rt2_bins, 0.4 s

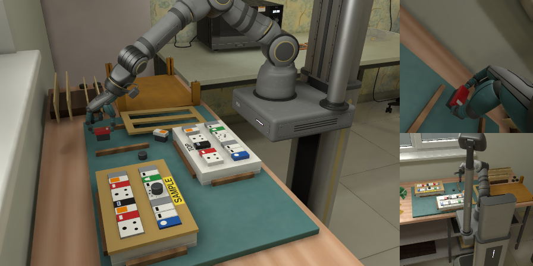R 649 43 886, 0 0 -100, 100 -9 0, 24, tips 13 13 105, 13 63 105, 6 37 55. Base. Camera 681 949 1321, -30 -83 -46, -94 34 0

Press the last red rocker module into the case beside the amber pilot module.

0 114 133 141 128 130 189 225 128 128 128 128 128 128 128 128 127 128 128 128
